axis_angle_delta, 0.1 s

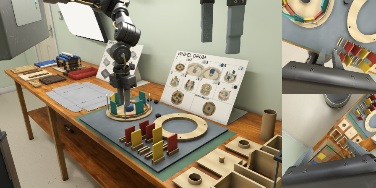R 540 -284 471, 0 0 -100, 0 100 0, 110. L 366 258 147, 0 0 -100, 69 -72 0, 22. Base. Camera 358 -732 552, 7 93 -35, 99 -10 -6

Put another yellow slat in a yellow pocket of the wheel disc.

right position: 0.0 0.0 0.0
left position: 1.2 -5.3 -0.3; rotation: 0.00 0.00 -1.00 4.0
base: 0.0 0.0 0.0
